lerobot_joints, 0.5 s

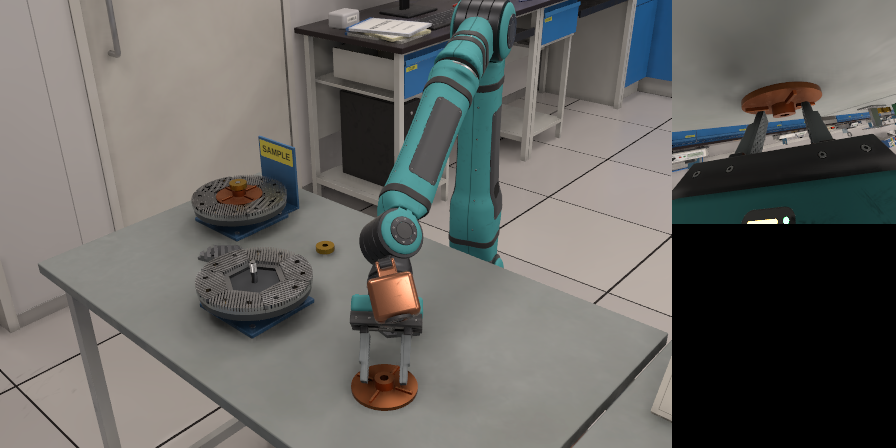R joints -9 -4 123 48 18 -59, 710 157 23, 68 35 -65, -46 89 0, 48. Camera 1467 632 753, -72 -52 -46, -57 82 -4
{"j1.pos": -9.1, "j2.pos": -4.3, "j3.pos": 123.4, "j4.pos": 48.5, "j5.pos": 18.4, "j6.pos": -58.9, "grip.pos": 44}

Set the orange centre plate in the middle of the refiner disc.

{"j1.pos": -9.2, "j2.pos": -4.3, "j3.pos": 123.4, "j4.pos": 47.6, "j5.pos": 18.0, "j6.pos": -57.7, "grip.pos": 16}
